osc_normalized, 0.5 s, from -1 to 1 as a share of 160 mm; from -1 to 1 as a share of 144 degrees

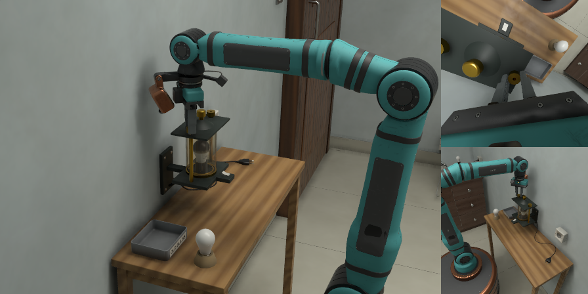R 519 -176 1034, 0 0 -100, -35 94 0, 24. Camera 335 1326 1662, 6 -91 -41, -100 -7 1

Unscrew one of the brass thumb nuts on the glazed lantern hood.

[-0.003, 0.000, 0.002, -0.001, 0.001, 0.408, 1.00]
